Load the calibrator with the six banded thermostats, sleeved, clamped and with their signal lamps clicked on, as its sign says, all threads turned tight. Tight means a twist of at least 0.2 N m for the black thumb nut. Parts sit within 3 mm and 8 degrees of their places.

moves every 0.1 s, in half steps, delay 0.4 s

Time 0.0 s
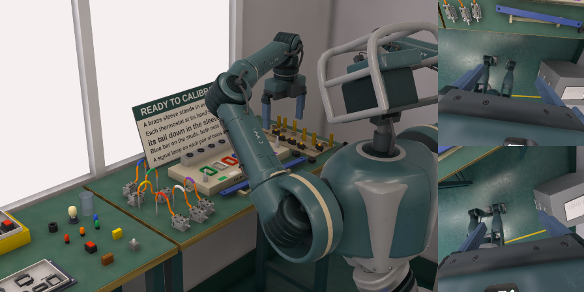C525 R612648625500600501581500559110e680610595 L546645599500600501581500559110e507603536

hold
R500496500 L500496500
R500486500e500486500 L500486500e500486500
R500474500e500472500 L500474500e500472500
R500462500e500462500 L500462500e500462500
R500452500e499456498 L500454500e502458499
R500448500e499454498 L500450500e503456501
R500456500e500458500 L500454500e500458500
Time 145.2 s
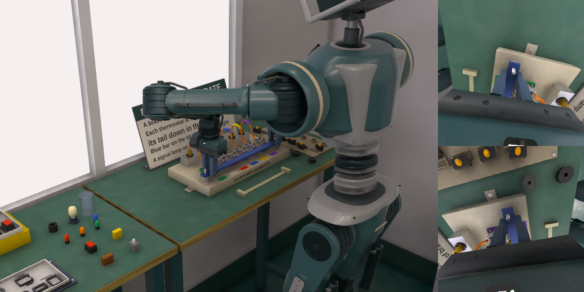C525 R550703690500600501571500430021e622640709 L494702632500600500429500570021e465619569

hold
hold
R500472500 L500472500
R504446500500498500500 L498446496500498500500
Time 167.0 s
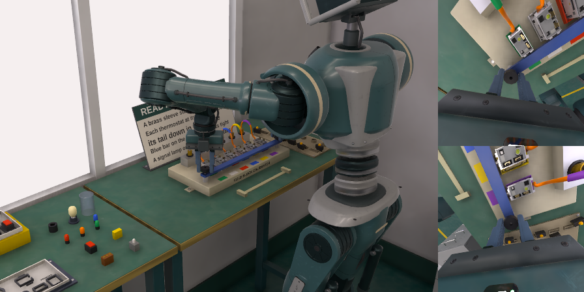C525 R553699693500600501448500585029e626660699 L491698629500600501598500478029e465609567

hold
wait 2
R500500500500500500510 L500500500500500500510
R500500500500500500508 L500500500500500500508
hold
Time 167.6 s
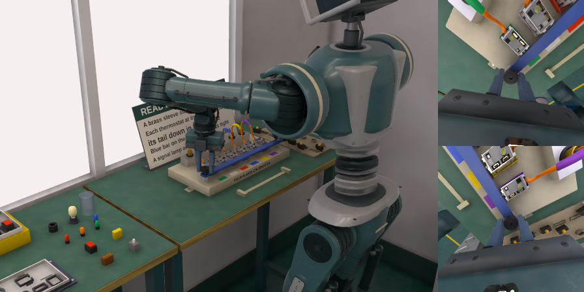C525 R553699693500600501452500588029e626660698 L491698629500600501597500474029e465609567

hold
hold
hold
R500500500500496500500 L500500500500498500500
R501502502500464500500 L500500500500464500500
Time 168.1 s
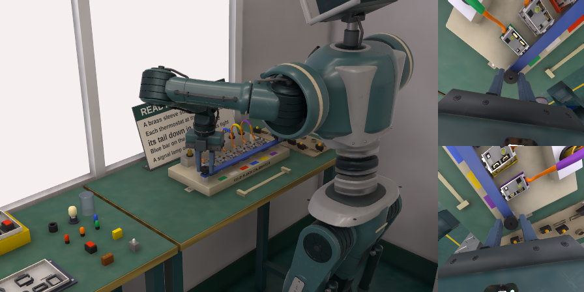C525 R553699693500600501452500588037e626660698 L491698629500600501597500474029e465609567

R501502502502420499500 L500500500500418500500
R499500503502398499500 L500500500500394500500
R498500501500394500500 L500500500500392500500e500502500
R500500500500392500500 L500500500500390500500
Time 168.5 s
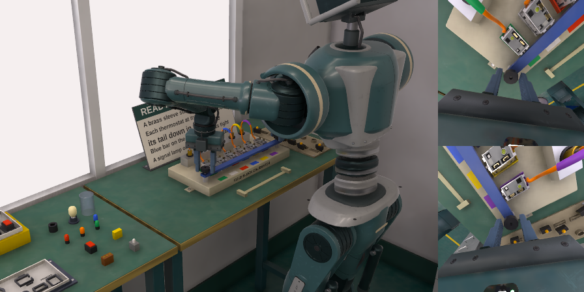C525 R553699693500600501448500585037e626659699 L491697629500600501598500478037e465609567

R502500499500392500500 L501500502500390500500
R500500500500394500500 L500500500500390500500
R500500500500392500500 L499500498500388500500e501500502
R500500500500392500500 L500500500500390500500
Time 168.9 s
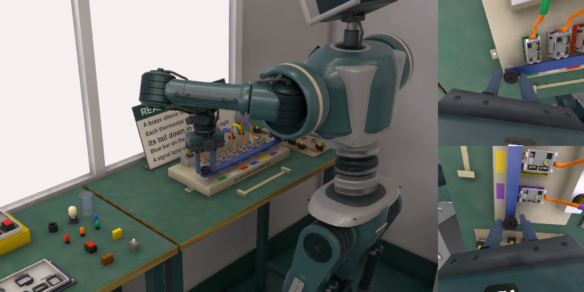C525 R553699694500600501403500526037e626654702 L491697629500600501585499553037e464610567

R500500500500392500500 L500500500500388500500
R500500500500392500500 L500502500500388500500
R500498500502392499500 L500500500500388500500
R500498500500392500500 L500500500500388500500e501502502
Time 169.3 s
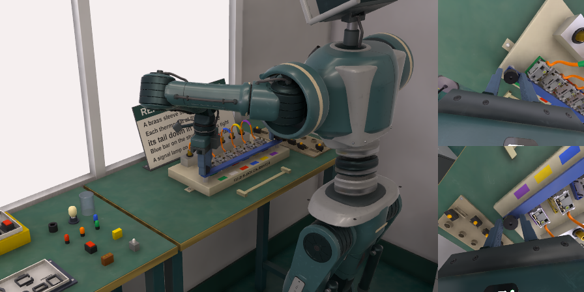C525 R553699694500600501415501448037e627649705 L491697629500600501517499598037e464611566

R499500498500390500500 L500500500500388500500
R500502500500392500500 L500500500500390500500
R500500500500392500500 L499500498498390501500
R500500500500394500500 L502500499498390501500
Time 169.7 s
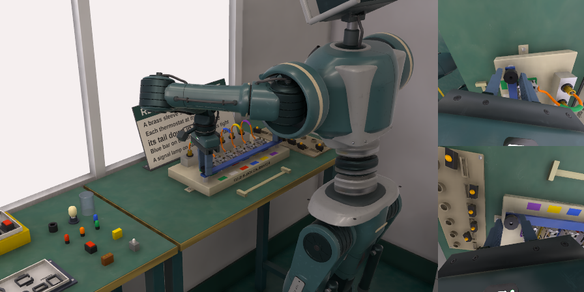C525 R553699694500600501480501402037e627646707 L491697629501600501438500578037e464613566

R500500500500394500500 L502500499501390502500e500502500
R500498500500390500500 L500500500501388502500
R502498499500392500500 L498500501500390500500
R500500500502394499500 L500500500500390500500
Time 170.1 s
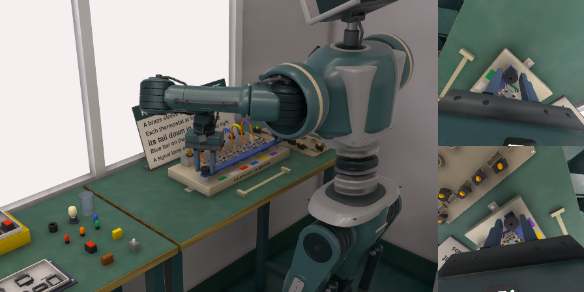C525 R553699694500600501558501418037e626642708 L491698629501600500400501507037e464615565

R499500498502392499500 L500500500500388500500e500502500
R499500498500392500500 L500500500500390500500
R500500500500392500500 L500500500500390500500
R500500500500392500500 L502500499500388500500
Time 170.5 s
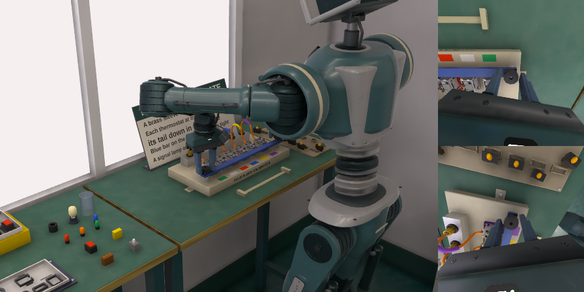C525 R553699694500600501599500486037e626639709 L491697629500600501429501430037e464616564

R500500500499394498500 L499500498498390501500
R500500500500392500500e496480504 L500500500498390501500e502504499
R500500500500394500486 L500500500500392500486
R500500500502428499500 L500500500500426500500
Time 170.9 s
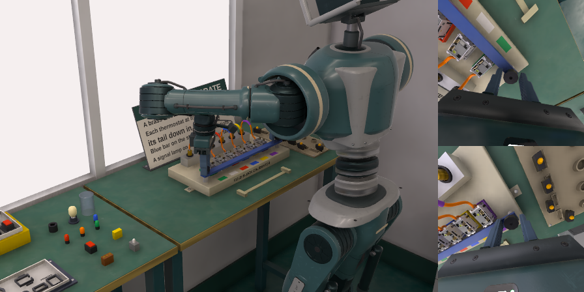C525 R553699693500600501578499563037e626637710 L491697629501600501505501400037e464617563

R500500500500472500500 L500500500500472500500
hold
hold
hold
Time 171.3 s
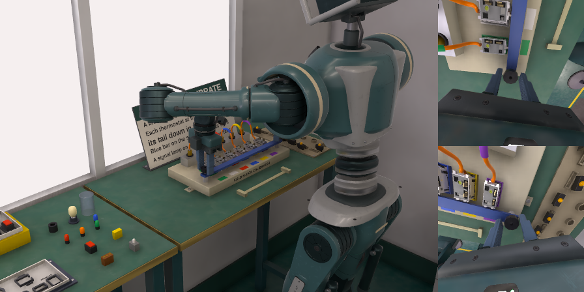C525 R553699694500600501512499599032e625634711 L491697629500600501574500433030e464619563

R499500498500544500500 L502500499500544500500
R499500498500586500500 L502502499500586500500e500492504
R499500498500598500500 L502500499500602500500
R499500498500600500500 L502500499500604500500
